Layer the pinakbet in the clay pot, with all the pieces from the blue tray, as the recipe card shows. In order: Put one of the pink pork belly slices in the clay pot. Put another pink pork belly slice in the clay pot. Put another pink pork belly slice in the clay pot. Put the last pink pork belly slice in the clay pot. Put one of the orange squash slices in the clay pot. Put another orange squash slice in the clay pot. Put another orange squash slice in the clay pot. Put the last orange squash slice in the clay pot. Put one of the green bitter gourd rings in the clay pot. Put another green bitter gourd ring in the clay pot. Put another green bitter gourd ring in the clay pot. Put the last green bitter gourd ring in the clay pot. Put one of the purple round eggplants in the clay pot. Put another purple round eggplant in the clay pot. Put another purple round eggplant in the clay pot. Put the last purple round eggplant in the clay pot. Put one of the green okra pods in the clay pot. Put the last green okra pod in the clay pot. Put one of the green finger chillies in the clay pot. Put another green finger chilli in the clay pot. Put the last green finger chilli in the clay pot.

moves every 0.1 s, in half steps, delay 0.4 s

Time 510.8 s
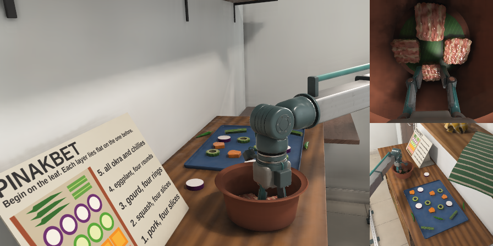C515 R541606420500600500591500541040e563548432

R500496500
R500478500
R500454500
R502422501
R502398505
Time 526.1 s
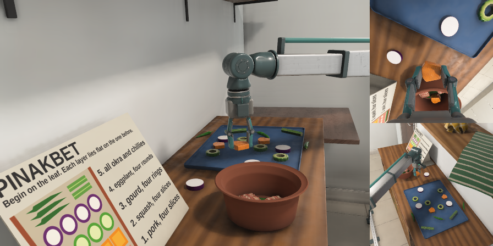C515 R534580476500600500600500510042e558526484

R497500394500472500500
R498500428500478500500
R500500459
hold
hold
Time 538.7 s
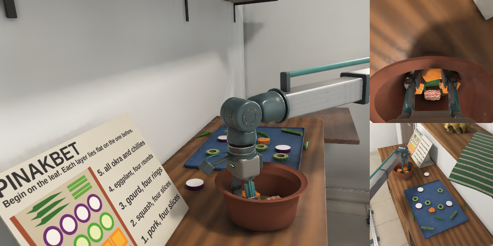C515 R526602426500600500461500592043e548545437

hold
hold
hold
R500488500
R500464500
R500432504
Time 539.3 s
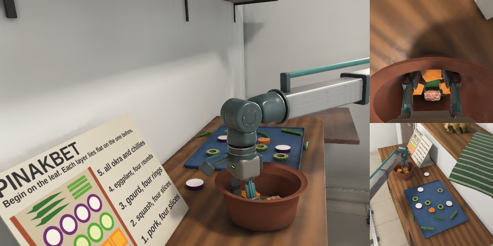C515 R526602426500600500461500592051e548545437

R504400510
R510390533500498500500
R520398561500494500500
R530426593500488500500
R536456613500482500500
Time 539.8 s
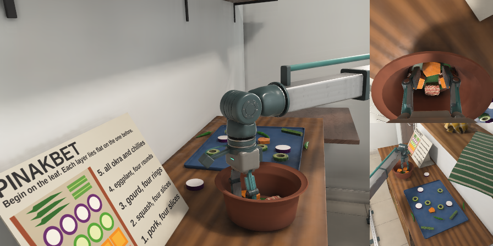C515 R526596426500600500461500592051e548541437

R540480626500478500500
R542492631500476500500
R544498632501474498500
R544500632501474498500
R544504632501474498500
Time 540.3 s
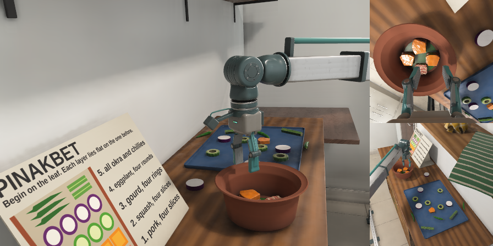C515 R531579441500600500455500589051e553525449

R544506632500476500500
R543512634500476500500
R543516634500476500500
R542520631500474500500
R542522631500474500500
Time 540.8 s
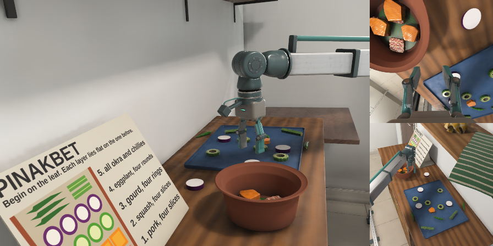C515 R540579468500600500440500580051e562525473

R542524631502474501500
R542526631502474501500
R543526629502474501500
R543526629500476500500
R543526629501476498500
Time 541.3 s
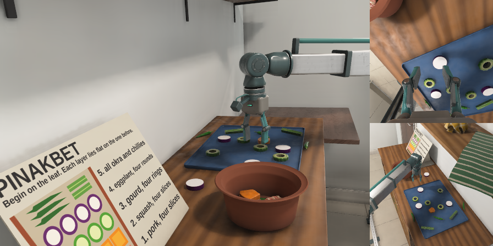C515 R549583495500600499426501568051e572528497

R542526631501476498500
R542526631502474501500
R542526631502474501500
R545526630502474501500
R543526629500474500500
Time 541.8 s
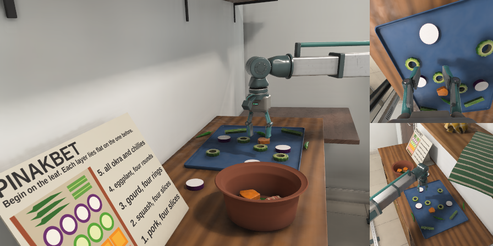C515 R558588522500600499416501553051e582532521

R540524619500476500500
R534520599500478500500
R522514570503484499500
R512508538
hold
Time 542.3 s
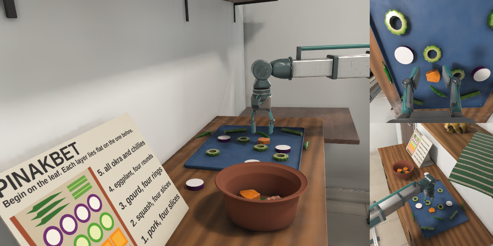C515 R566593548500600499407500537051e590537543

R502500505
R501500503500500500500
hold
R500502500500500500512
R500506500
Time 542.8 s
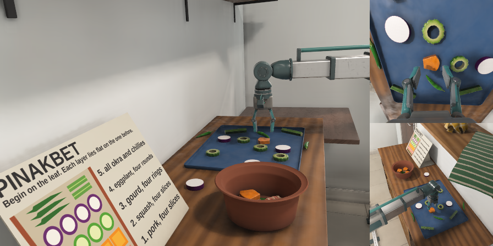C515 R570596559500600500404500529051e595539555

R500510500
R499518502
R499526502
R499540502
R500550500
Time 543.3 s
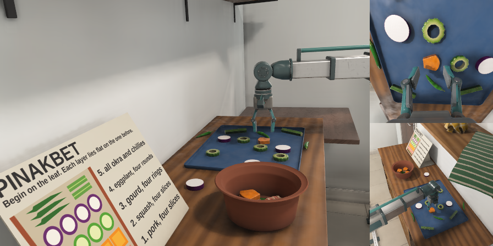C515 R570596560500600500404500529060e595540555

R500548500
R500538500
R500524500
hold
hold
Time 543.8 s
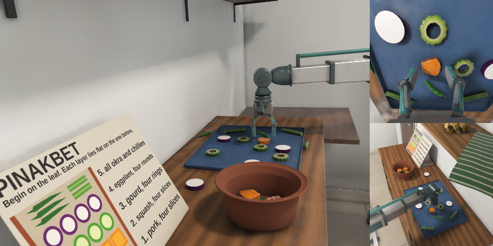C515 R570603560500600500404500529063e594545555

hold
hold
R500500500500500500478
hold
hold
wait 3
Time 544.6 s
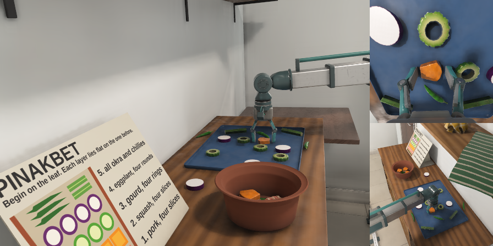C515 R570607560500600500404500529063e594549555

hold
hold
R500486500
R501464498
R497436486500504500500
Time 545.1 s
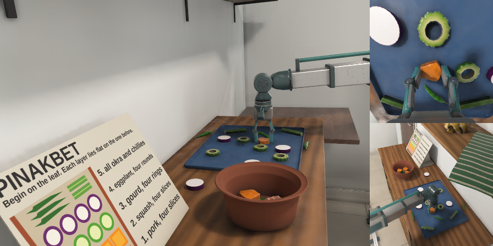C515 R570607560500600500404500529044e594549555

R492412462500512500500
R489412430500520500500
R482428399500524500500
R480452378498526499500
R476468368498526499500
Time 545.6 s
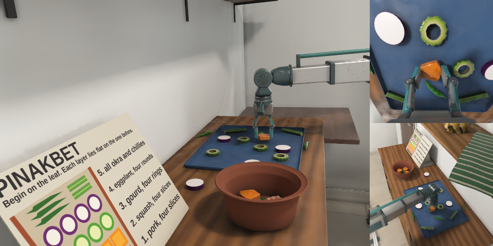C515 R570601559500600500405500530044e595545555

R476476363498526499500
R476478362500526500500
R476480362499526502500
R476480362499528502500
R476480362497528501500
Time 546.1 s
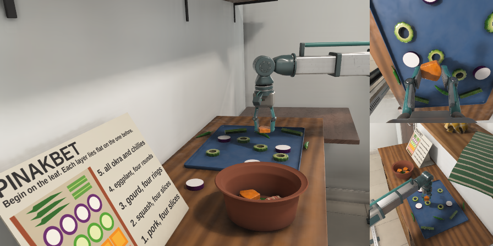C515 R566588537500600500411500545044e591534538

R476480362498526499500
R476480362498526499500
R476480362500526500500
R476480362500526500500
R476482362500526500500
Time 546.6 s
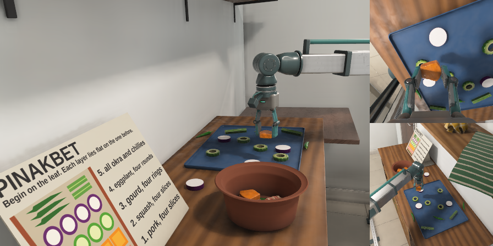C515 R561584509500600500421500562044e586530514

R476484362498526499500
R476486362498526499500
R476490362499526502500
R474494361499526502500
R475498359500526500500
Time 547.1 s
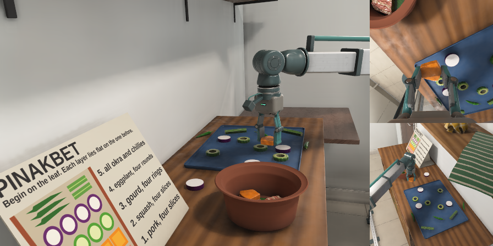C515 R556580481500600500434500575044e580526490

R475498359498526499500
R479500371498526499500
R482500394500524500500
R488500425500518500500
hold
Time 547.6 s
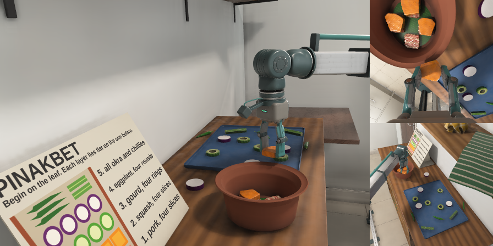C515 R551579453500600500449500586044e574524465

hold
hold
hold
R499524497
R499550497
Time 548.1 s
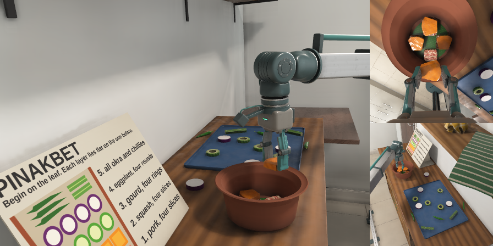C515 R548579435500600500461500592044e570524446

R499576497
R498586499499500502500
R500588500
R500584500
R500570500
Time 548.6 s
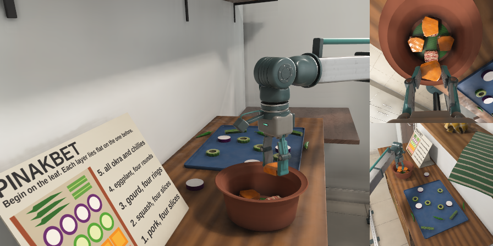C515 R547583435500600500461500592044e569527446

R500550500
R500530500
hold
R500504500
hold
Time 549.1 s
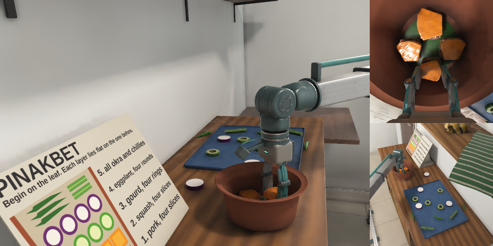C515 R547600435500600500461500592044e570542446

hold
R500500500500500500510
R500500500500500500507
hold
hold
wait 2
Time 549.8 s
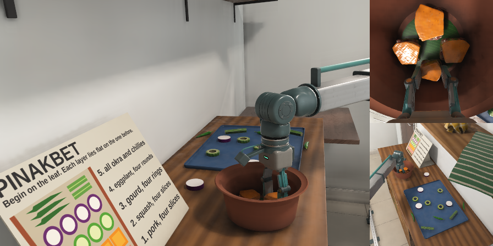C515 R547602435500600500461500592044e570545446

R500486500
R500462500
R501428503
R503396508
R510384528
R518390555
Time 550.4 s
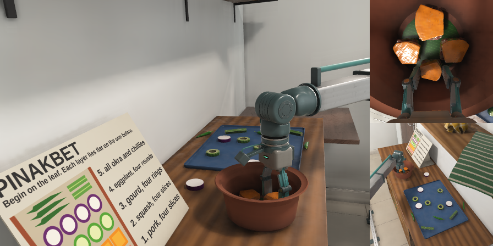C515 R547601435500600500461500592051e570545446

R528416588
R536450613
R544478627
R545498634
R545508634
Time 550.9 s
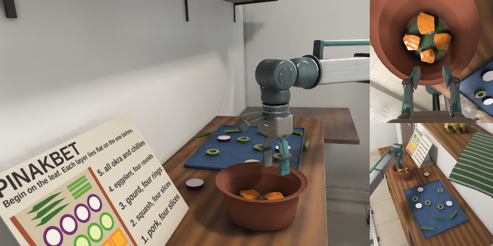C515 R549581440499600500461500592051e571528449

R544518636
R543530634
R542542631
R544550627
R542554626
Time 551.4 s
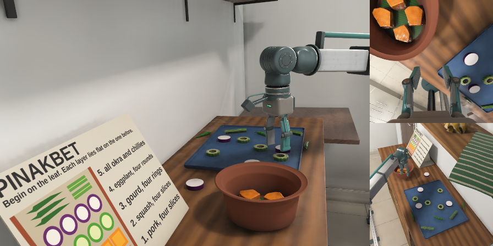C515 R558578466499600499461500592051e580523472

R542554626
R542554626
R539550617
R533542597
R522530566
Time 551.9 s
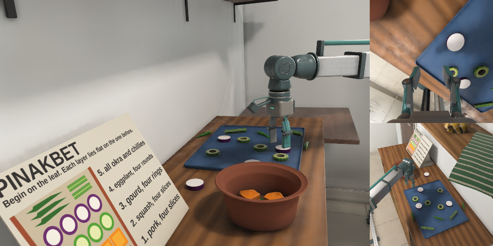C515 R567587492499600499461500592051e590531496

R513516536
R504506515
hold
hold
hold
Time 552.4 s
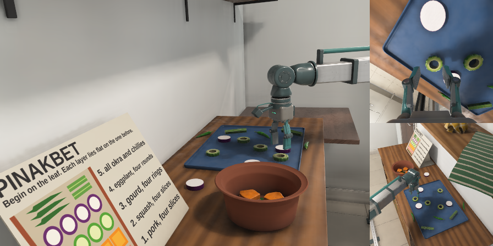C515 R573596512500600499461500592051e598539514

R500506500501500498517
R499512502
R499520502
R499526502
R499538502
R500548500
R500548500
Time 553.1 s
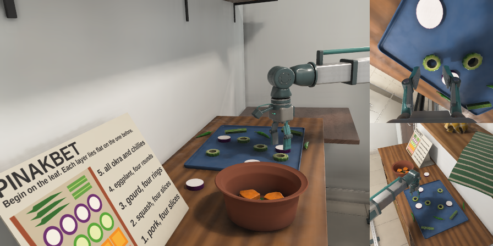C515 R574597514500600500461500592055e598540516

R500538500
R500524500
hold
hold
hold
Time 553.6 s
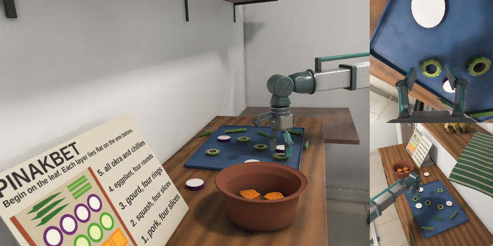C515 R574604514500600500461500592068e598547516

hold
R500500500500500500480
hold
hold
hold
hold
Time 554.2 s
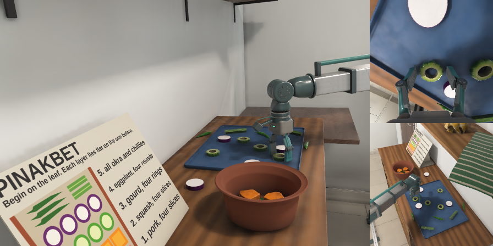C515 R574607514500600500461500592068e598549516

hold
R500488500
R500464500
R494436489
R484410471
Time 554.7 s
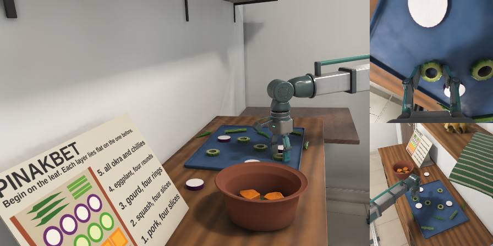C515 R574607514500600500461500592051e598549516

R472406444
R458416421
R448436402
R441452388
R439460383
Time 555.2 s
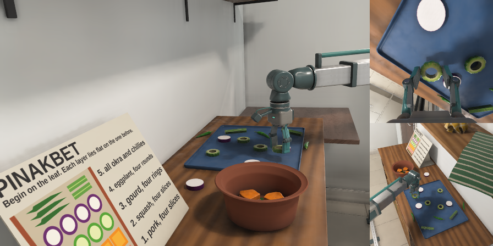C515 R572597511500600500461500592050e597542515

R437464382
R437466382
R436470379
R436476379
R436482379
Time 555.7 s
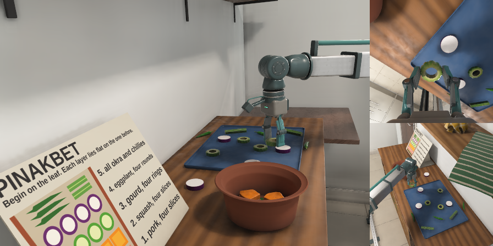C515 R561585491500600500461500592050e587530498

R437488377
R437494377
R437498377
R435500377
R435500377
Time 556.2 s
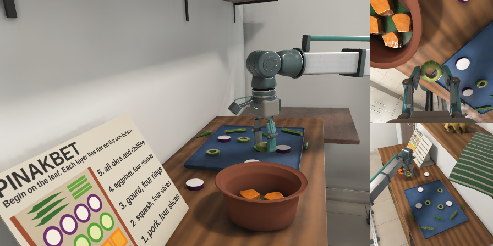C515 R548579467500600500461500592050e573525476

R435500377
R441500388
R450500407
R467500436
R481498464
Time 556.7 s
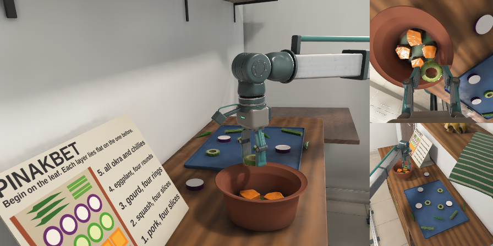C515 R535579442501600500461500592050e559524454

hold
hold
R500500500
hold
R500506500
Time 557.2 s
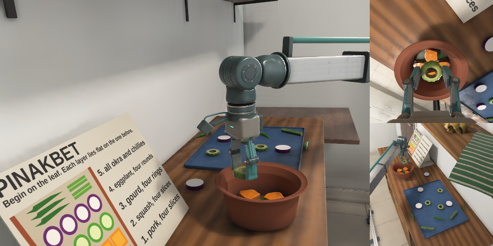C515 R527579426500600500461500592050e549524437

R500530500
R500560500
R500586500
R500596500
R500586500
R500566500
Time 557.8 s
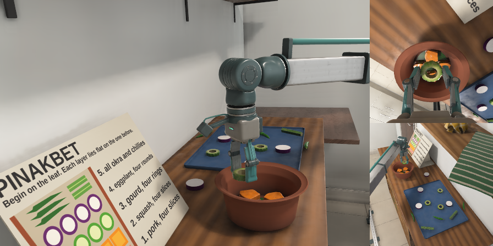C515 R526581426500600500461500592050e548525437

R500540500
R500520500
hold
hold
R500502500500500500507
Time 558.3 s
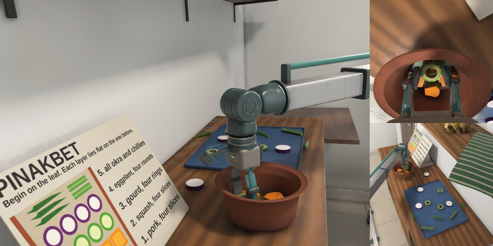C515 R526598426500600500461500592050e548540437

hold
hold
hold
R500494500
R500474500
R501448503
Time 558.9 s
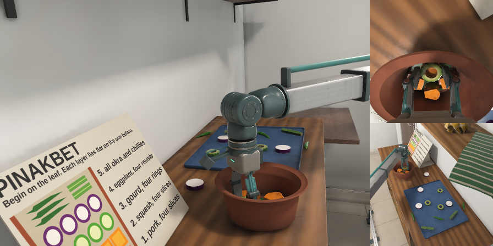C515 R526599426500600500461500592052e549542437

R500416515
R498398536
R493406569
R490430600
R489460623
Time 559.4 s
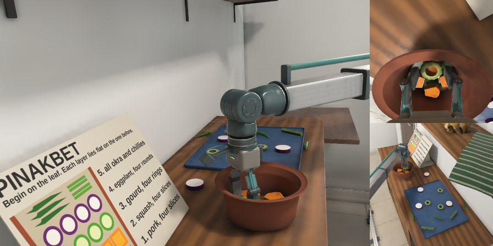C515 R526596426500600500461500592057e549540437

R488482636
R489494639
R488500641
R486504640
R486510640
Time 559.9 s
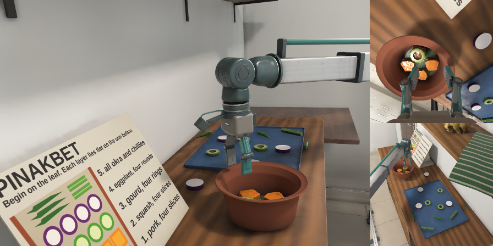C515 R525580440500600500461500592057e548525450

R486516640
R486524640
R487530638
R487534638
R488536636
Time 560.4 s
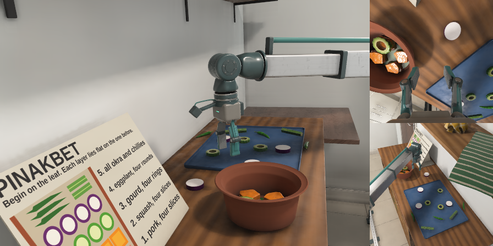C515 R523580469500600500461500592057e546525476

R488538636
R488538636
R488536636
R488536636
R489536632
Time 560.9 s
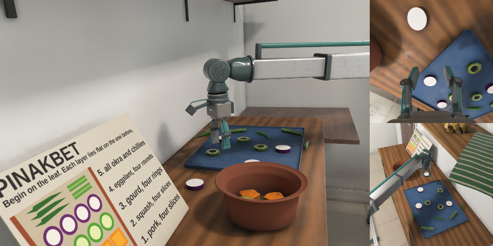C515 R520585497500600500461500592057e545530501

R490532615
R492526590
R495514557
R497508527
hold
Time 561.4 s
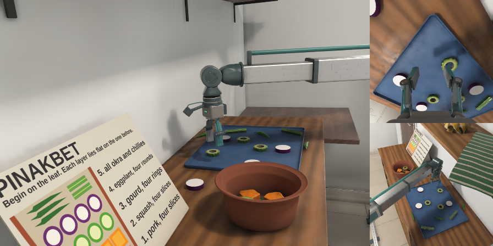C515 R518593525500600500461500592057e542537525

hold
R500500500
hold
R500502500499500502511
R500508500
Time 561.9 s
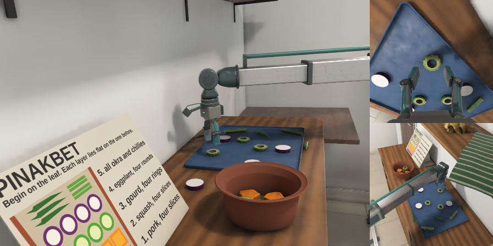C515 R517596537500600500461500592057e542540536

R499514502
R499522502
R499532502
R500546500
R500550500
R500544500
R500530500
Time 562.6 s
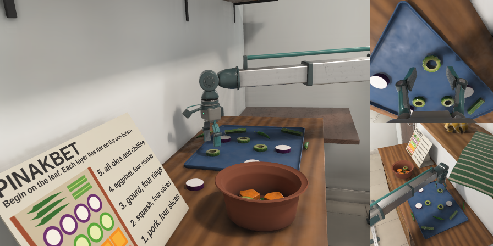C515 R517598537499600500461500592068e542541536

R500516500
hold
hold
hold
R500500500500500500480
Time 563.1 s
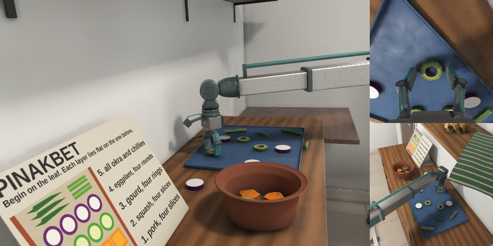C515 R517607537500600500461500592068e542549536

hold
hold
hold
hold
hold
R500486500
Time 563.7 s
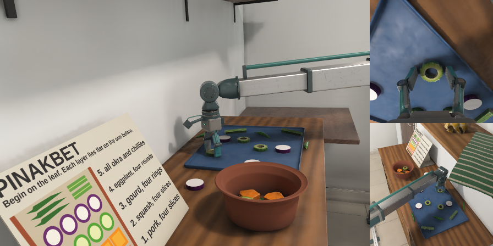C515 R517607537499600500461500592060e542550536

R500462500
R504432486
R512410462
R521408431
R531422402
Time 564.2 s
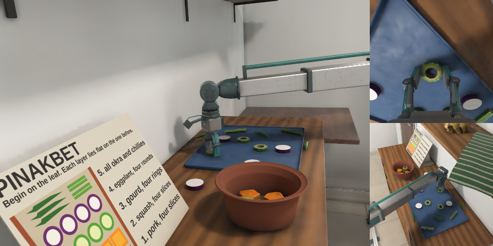C515 R517607537500600500461500592050e542550536

R538444381
R540460369
R540468365
R541470363
R541472363
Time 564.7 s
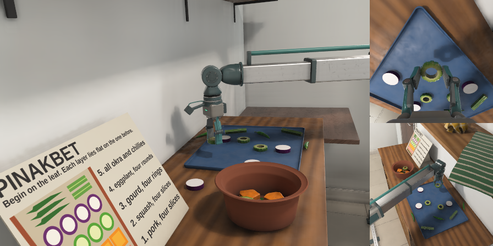C515 R519591528499600500461500592050e545536528

R542474361
R541474363
R542476361
R544480362
R544484362
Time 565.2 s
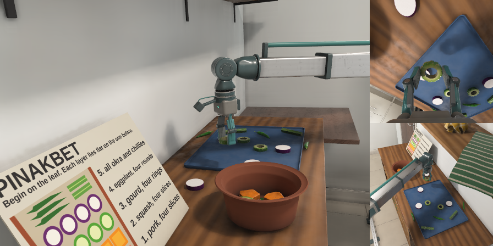C515 R527584501499600500461500592050e552529504

R542490361
R542494361
R542498359
R542498359
R540500371
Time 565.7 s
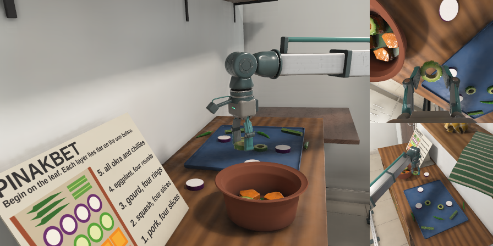C515 R536580473499600500461500592050e560525479

R532500394
R523500425
hold
R505500483
hold
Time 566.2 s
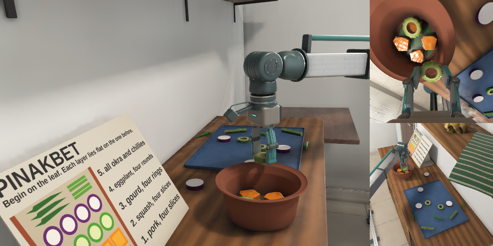C515 R544579444499600500461500592050e567524454

hold
hold
R500530500
R500560500
R500588500
